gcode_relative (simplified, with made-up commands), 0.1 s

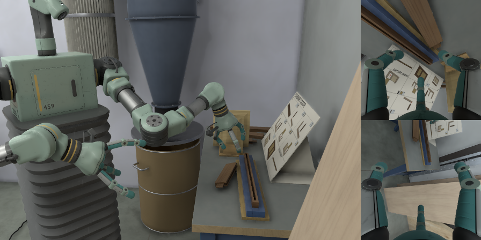R 492 46 220, 21 83 -51, 89 6 45, 142, tips 0 -82 147, 71 41 147, -71 41 147. L 419 565 130, 16 36 -92, -85 -41 -31, 82, tips 0 49 147, 42 -24 147, -42 -25 147. Base. Camera 1173 -295 600, -75 58 -31, 62 79 -2

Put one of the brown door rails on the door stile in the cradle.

T2 G91 G1 X0.7 Y-10.7 Z-12.5 A-3.1 B-0.1 C-0.2 S82.5
